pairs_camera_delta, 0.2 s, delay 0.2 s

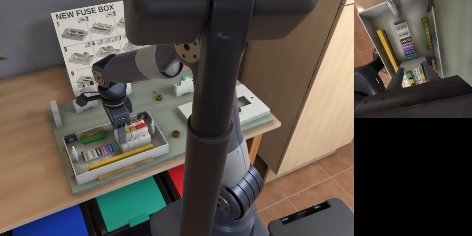R -173 43 981, -3 72 70, -45 -63 63, 53. Camera 806, 3 -72 -70

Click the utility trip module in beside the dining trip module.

position x=+6 y=-42 z=-31 rotation rx=+0.0 ry=+1.8 rz=+1.7
